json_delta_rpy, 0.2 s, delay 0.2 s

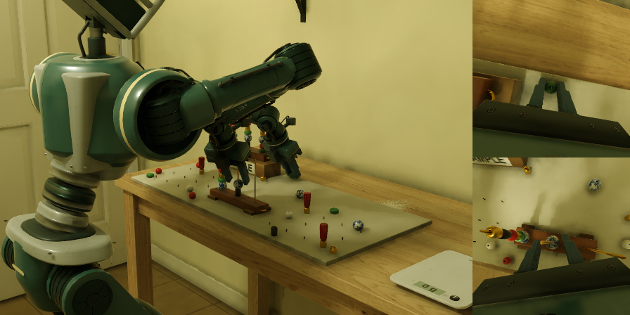R 418 0 85, 47 18 -86, 37 -93 1, 42. L 691 66 33, 50 0 -87, -1 -100 0, 23. Base. Camera -619 -1265 590, 61 75 -26, 77 -63 -1

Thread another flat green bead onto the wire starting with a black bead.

{"right": {"position": {"x": -12.5, "y": -15.0, "z": 38.9}, "rotation": {"roll": 0.0, "pitch": -0.1, "yaw": 4.8}}, "left": {"position": {"x": -22.9, "y": -5.3, "z": 20.2}, "rotation": {"roll": 0.0, "pitch": 0.0, "yaw": -2.2}, "grip": 0.17}}
